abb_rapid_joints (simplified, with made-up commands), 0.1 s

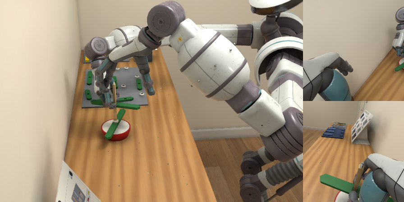R joints 121 -8 -85 44 122 -81 -36, 741 310 149, -38 -10 -92, -7 99 -8, 10, tips 25 36 133, 27 77 136, 9 56 80. L joints 53 90 17 98 90 -92 8, 575 644 421, 0 0 -100, -100 0 0, 119, tips 21 14 152, 30 -130 154, 6 -130 154. Torso joints 363. Base. Camera 276 1542 904, 21 -85 -49, -97 -25 1
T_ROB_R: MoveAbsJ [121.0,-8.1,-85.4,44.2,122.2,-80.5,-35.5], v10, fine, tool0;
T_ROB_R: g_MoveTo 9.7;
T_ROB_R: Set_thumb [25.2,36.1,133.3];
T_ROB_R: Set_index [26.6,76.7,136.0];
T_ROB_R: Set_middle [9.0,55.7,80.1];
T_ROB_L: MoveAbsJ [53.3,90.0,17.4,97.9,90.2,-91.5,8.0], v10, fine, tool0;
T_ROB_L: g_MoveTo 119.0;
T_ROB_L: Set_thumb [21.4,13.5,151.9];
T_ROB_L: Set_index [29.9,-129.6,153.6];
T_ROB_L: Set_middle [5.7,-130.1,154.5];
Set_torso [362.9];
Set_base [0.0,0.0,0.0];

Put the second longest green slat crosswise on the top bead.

T_ROB_R: MoveAbsJ [118.3,-8.0,-86.7,44.3,121.2,-78.3,-37.2], v300, fine, tool0;
T_ROB_R: g_MoveTo 0.0;
T_ROB_R: Set_thumb [25.2,42.1,131.3];
T_ROB_R: Set_index [27.6,70.7,132.9];
T_ROB_R: Set_middle [9.0,55.6,79.0];
T_ROB_L: MoveAbsJ [53.3,90.2,17.4,97.9,90.4,-91.4,8.0], v10, fine, tool0;
Set_base [-0.1,-0.2,0.0];
